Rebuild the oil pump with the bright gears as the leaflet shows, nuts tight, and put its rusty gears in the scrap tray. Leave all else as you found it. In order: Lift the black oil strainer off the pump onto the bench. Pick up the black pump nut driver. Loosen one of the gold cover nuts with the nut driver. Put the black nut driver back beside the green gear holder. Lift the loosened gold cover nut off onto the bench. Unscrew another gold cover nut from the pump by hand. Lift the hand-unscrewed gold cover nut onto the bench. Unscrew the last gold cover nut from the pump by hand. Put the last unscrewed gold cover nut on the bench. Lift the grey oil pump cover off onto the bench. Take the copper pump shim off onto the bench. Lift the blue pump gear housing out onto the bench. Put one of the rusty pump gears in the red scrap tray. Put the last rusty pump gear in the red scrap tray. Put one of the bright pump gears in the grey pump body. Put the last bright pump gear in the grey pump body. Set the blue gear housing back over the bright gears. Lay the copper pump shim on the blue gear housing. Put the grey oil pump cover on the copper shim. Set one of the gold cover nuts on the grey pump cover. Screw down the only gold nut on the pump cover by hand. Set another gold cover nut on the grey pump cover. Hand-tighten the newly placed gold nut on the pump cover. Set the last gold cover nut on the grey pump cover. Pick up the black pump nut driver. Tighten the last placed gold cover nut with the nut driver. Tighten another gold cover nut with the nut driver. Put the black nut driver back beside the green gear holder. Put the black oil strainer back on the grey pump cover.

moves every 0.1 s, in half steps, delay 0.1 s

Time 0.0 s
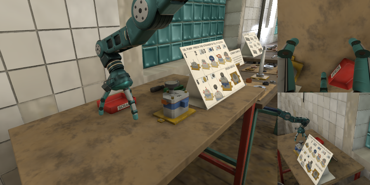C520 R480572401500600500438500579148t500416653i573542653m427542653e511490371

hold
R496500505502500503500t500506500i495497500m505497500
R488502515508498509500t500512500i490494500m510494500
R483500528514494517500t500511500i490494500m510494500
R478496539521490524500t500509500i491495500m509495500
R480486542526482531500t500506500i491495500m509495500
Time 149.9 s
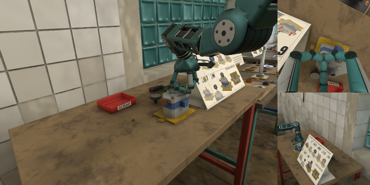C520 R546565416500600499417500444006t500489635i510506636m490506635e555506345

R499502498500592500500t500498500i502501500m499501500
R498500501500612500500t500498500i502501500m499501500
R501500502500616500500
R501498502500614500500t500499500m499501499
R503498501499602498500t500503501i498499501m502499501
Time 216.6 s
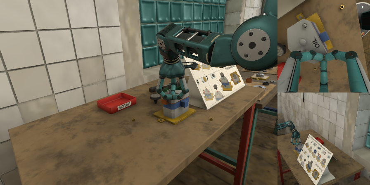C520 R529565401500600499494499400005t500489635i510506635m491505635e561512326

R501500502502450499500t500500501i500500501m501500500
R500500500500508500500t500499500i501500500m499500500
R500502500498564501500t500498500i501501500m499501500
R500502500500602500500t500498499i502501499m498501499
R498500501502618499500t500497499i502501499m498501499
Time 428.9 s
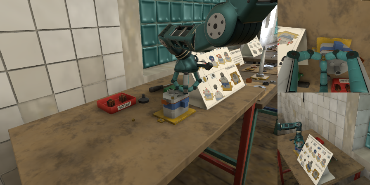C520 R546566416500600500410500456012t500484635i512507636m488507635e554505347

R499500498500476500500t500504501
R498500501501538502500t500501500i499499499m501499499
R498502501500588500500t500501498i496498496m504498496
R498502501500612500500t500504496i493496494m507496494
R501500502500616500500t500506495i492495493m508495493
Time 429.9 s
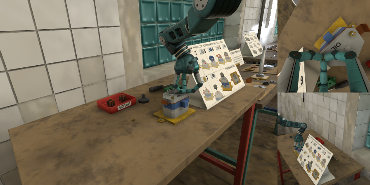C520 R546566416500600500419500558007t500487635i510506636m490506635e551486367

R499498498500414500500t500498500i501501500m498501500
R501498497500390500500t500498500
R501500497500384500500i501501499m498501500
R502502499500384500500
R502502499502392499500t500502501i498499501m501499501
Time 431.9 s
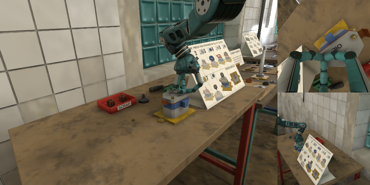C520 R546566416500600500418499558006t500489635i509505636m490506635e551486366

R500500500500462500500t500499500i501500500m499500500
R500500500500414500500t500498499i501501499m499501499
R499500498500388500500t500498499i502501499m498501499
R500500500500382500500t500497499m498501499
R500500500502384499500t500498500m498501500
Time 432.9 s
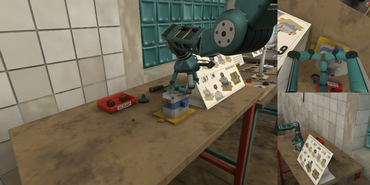C520 R546566416500600500411499454008t500487635i510506634m489506635e554505346

R499500503500610500500t500499501i500500501m501500500
R500500500499616498500t500502498i495497496m505497496
R500500500499616498500t500505495i491495492m508495493
R500498500499610498500t500504496i493496494m506496495
R502496499498572501500t500501500i499499500m501499500
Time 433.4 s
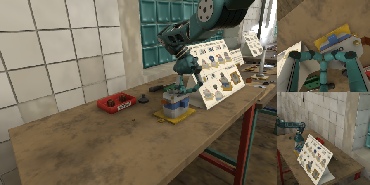C520 R545566416500600501412500548006t500488635i509505634m490506635e550488364

R502496499498524501500t500498502i502501502m498501501
R502498499500462500500t500497502i503502502m497501501
R500500500500414500500t500497500i503502500m497502500
R501500497500388500500t500497500
R500500500500384500500t500499500i502501500m498501500
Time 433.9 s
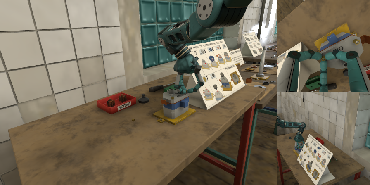C520 R546565416499600500401499514013t500484636i512507636m487507635e551495358

R502502499502384499500
R502500499502392499500t500503500i498499501m501499501
R502500499502428499500t500505500i496498501m503498501
R500500500500476500500t500505500i496498500
R500500500501538502500t500501500i498499499m501499500
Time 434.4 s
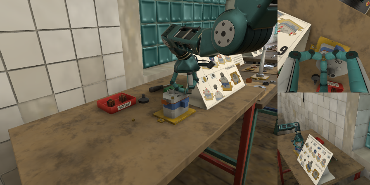C520 R546565416500600500416500445009t500488636i511506637m488507637e555506345

R498502501500588500500t500502498i496497496m504498497
R498502501500612500500t500505496i493496494m507496494
R498500501500616500500t500507495i491495493m509495493
R500498500500616500500i492495494
R500496500499608498500t500504497i494497496m506497496
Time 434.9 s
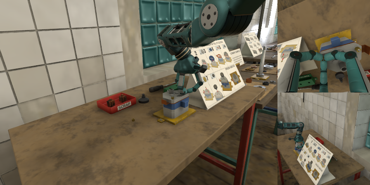C520 R546566416499600501405499531005t500489635i509505635m490506635e551493360

R500496500497572499500t500501499i498499499m502499499
R500496500497524499500t500499500i501500500m499500500
R500498500498462501500t500499500i501501500m499501500
R500498500501414502500t500498500i501501500m498501500
R501500497500390500500t500498500i502501500m498501500
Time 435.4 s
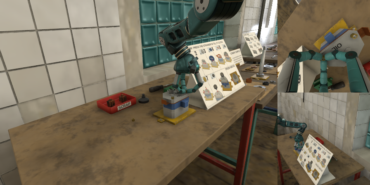C520 R546566416499600500406499533009t500486636i511506636m489506635e551492362

R501500497502386499500t500498500m498501500
R500500500500384500500i502501499
R502500499500392500500t500503501i498499501m501499501
R502500499502428499500t500501500i499499500m501500500
R501502497502476499500t500503498i496497498m504498498
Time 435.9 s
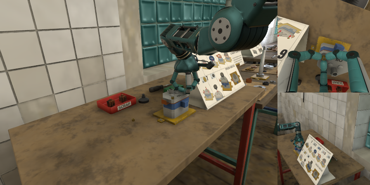C520 R546565416500600500415500447010t500487636i511507636m488507636e555506345

R500502500500538500500t500503500i498499500m503499500
R498502501500586500500t500503499i497498498m503498499
R498500501500612500500t500504498i495497497m506497497
R498500501500616500500t500506495i491495493m509495493
R500500500498616501500
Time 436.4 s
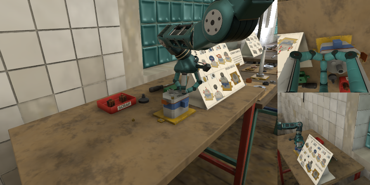C520 R546566416500600501401499511006t500489635i509505635m490506635e551497356

R500498500497610499500t500504497i494496496m506497496
R502498499497574499500t500501500i498499499m502499499
R502498499499524498500t500499500i501500500m499500500
R500500500500462500500t500498500i501501500m499501500
R500500500500414500500t500497500i502501500m498501500
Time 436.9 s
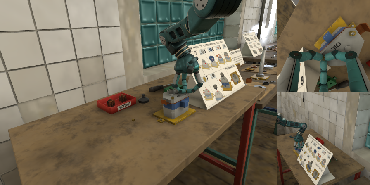C520 R546566416500600500414500550008t500487635i511506635m490506635e550488365

R499500498500388500500i502501500m497502500
R501500497500384500500t500498500m498501500
R502500499500384500500t500499500
R502500499500392500500t500502501i499499501m501499501
R500500500502428499500t500504501i497498501m503498501
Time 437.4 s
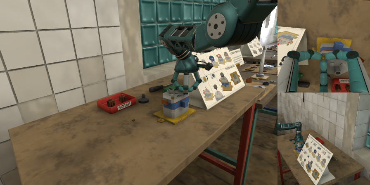C520 R546566416500600500410499456013t500485636i512507636m487507635e554505347

R500500500502476499500t500504501
R500500500500538500500t500502499i497498499m503499499
R499502498498586501500t500503497i494497495m505497496
R498502501500612500500t500505495i492496493m508495493
R498500501500616500500t500506496
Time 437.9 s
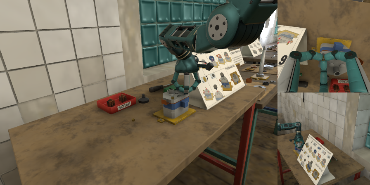C520 R546566416499600500400499491006t500488635i509505635m490506635e552500353

R501498502500616500500i493496495
R500498500500608500500t500504497i494497496m506497496
R502496499499574498500t500501499i498499499m502499499
R500498500497524499500t500499500i501500500m499500500
R500498500498462501500t500499500
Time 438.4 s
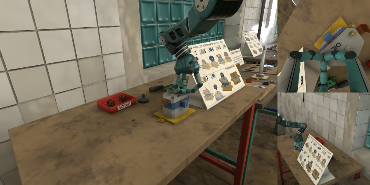C520 R546566416500600500419500558007t500488635i510506636m490506635e550485367

R500498500501414502500t500498500i501501500m499501500
R501500497500388500500t500498500i502501500m498501500
R501500497500384500500t500498499i502501499m498501499
R500502500500384500500m498501499
R502500499502392499500t500502501i498499501m501499501
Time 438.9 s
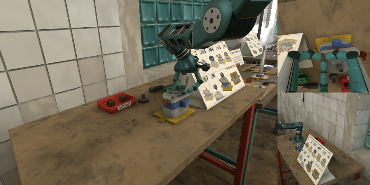C520 R546566416499600500404499474012t500485635i512507635m488507634e553502350

R502500499502428499500t500501501i499500501m500500501
R502500499502470499500t500503499i495497498m504497498
Rt500503501i498499501m502499501
Rt500502500i498499499m502499500
Rt500503498i495497496m505497497
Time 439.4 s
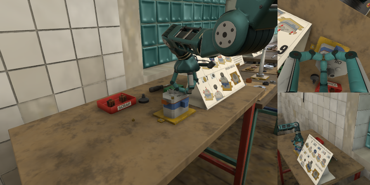C520 R546565416500600500417500444008t500488636i510506636m489506636e555506344

Rt500505496i492495493m507496494
R500500500500508500500t500503497i494497496m505497496
R498500501500544500500t500504498i493496496m506497496
R498500501498586501500
R498500501498612501500
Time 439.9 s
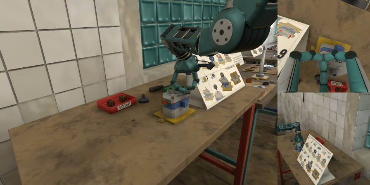C520 R546566416500600500404500471006t500489635i509505635m490506635e553503349

R498500501500616500500m507496496
R500500500499616498500t500505497i492495495m508496495
R500500500499608498500i493496496m506497496
R502498499497574499500t500502499i498499499m502499499
R502498499498526501500t500499500i501500500m499500500
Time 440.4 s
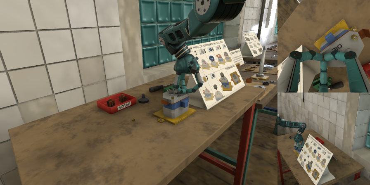C520 R546566416500600500418500557006t500489635i509505636m490506635e550486367

R500500500498462501500m499501500
R500502500500414500500t500498500i501501500m498501500
R499500498500388500500t500498500i502501500m498501500
R499500498500384500500t500498499i502501499
R500500500500382500500t500498499
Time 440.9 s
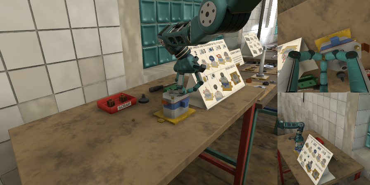C520 R545566416499600500400499494012t500485636i512507636m488507635e552499354

R503500501502392499500t500499501i498499501m501499501
R502500499502428499500t500500501i499500500m501500500
R501500497502476499500t500503499i496498498m504498498
R500502500501538502500t500507497i493496495m507496495
R498502501501588502500t500508496i491495494m509495494
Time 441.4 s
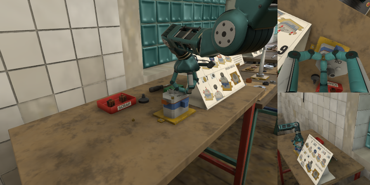C520 R546566416500600500412500453007t500487635i509505634m490506635e554505346

R499500503500612500500
R499500503499616498500
R501500502498616501500t500505497i492496495
R500500500500610500500t500504498i494497496m506497496
R502498499499574498500t500501499i498499499m502499499
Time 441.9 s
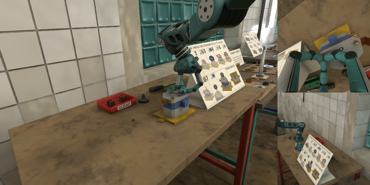C520 R546566416500600501412499548006t500488635i509505634m490506634e551489364

R502498499497526499500t500499500i501500500m499500500
R500500500498462501500
R500500500498414501500t500498500i502501500m498501500
R501500497500388500500t500498500
R502500499500384500500
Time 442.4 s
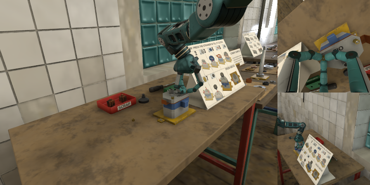C520 R546566416499600500401499514011t500486635i511507635m488507635e551495358

R500502500502384499500
R500500500502392499500t500502502i499500502m501500502
R502500499502428499500t500500501i500500501m500500501
R502500499500476500500t500504498i496497497m505497497
R500502500500538500500t500507495i491495493m509495493
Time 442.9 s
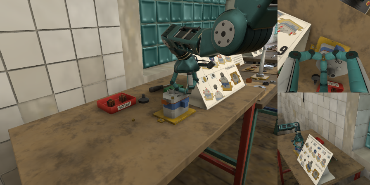C520 R546566416500600500416500445010t500486636i511506635m489507636e555506345

R498502501500588500500t500508495i490494493m510494493
R498500501500612500500t500505497i492496495
R498498501500616500500m508495495
R500498500500616500500
R500498500500610500500t500504498i494497496m506497496
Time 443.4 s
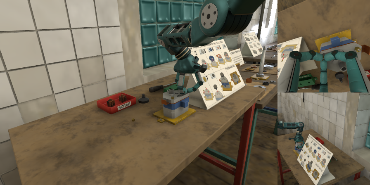C520 R546566416500600501405499531005t500489634i509505634m490506635e551493360

R500498500497572499500t500501500i498499499m502499499
R500498500497524499500t500499500i500500499m500500499
R500500500498462501500i501501500m499501500
R500500500500414500500t500498499i501501499m498501499
R501500497500390500500t500498499i502501500m498501500
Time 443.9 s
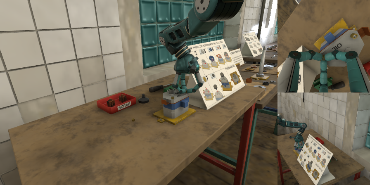C520 R546566416500600500406500534009t500487635i511506635m489506635e551491362

R501500497500384500500
R502500499500384500500
R502500499502390499500t500501502i500500502m501500502
R502500499502428499500t500503502i498499502m502499502
R499502498502476499500i497498502
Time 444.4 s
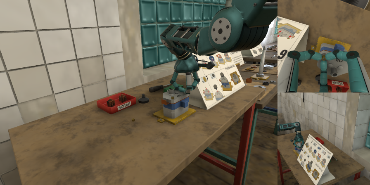C520 R546566416500600500415500447011t500486636i512507636m488507636e555506345

R498502501500538500500t500500499i499499499m501499499
R498502501500586500500t500502498i496498496m505497496
R498500501500612500500t500505496i494496494m507496494
R500500500500618500500t500506497i493496495m508495495
R500498500500618500500t500506496m507496495
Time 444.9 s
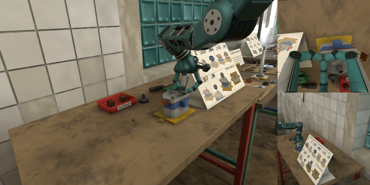C520 R546566416500600501401500511006t500488635i509505635m491505635e551497357

R502496499498608501500t500505497i495497496m506497496
R502496499497570499500t500501499i498499499m502499499
R502498499499524498500t500499500i501500500m500500499
R500498500500462500500t500498500m499500500
R499498498501414502500t500498500i501501500m498501500
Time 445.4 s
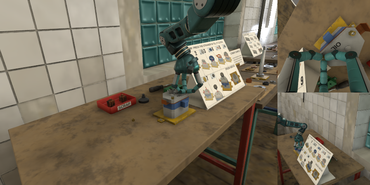C520 R546566416500600500414500551008t500487635i511506635m490506635e550487365

R501500497500388500500t500498500i502501500m498501500
R502500499500384500500i502501499
R500500500500384500500m499501499
R500500500502390499500t500502501i499499501m501499501
R502500499502428499500t500500501i500500501m500500501
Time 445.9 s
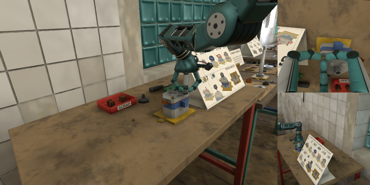C520 R546566416500600499410499456012t500485636i512507635m488507635e554505347

R502500499502478499500t500503499i497498499m504498498
R500502500500540500500t500503500i498499501m502499500
R498502501500586500500t500502499i498499499m503498498
R498500501500610500500t500504498i495497497m506497496
R500500500500616500500t500506495i492495493m509495493
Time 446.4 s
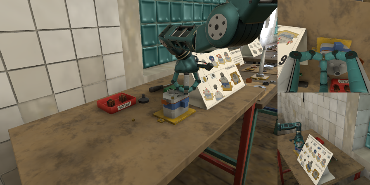C520 R546566416500600500400500491007t500487636i510506635m490506635e552500353

R500500500500616500500
R502498499499608498500t500505497i494496496m506496496
R502498499499572498500t500501500i498499499m502499499
R502498499498524501500t500499500i501500500m499500500
R500498500498462501500t500498500i502501500m499501500
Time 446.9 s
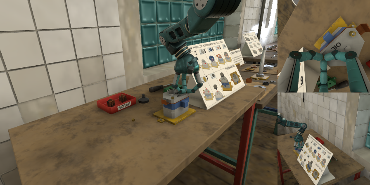C520 R546566416500600500419500558007t500488635i510506635m490506635e551485367

R500500500500414500500t500497500i502501500m498501500
R499500498500390500500m498501500
R501500497500384500500i501501500
R502500499502384499500m499501500
R502500499502390499500t500502501i499499501m501499501
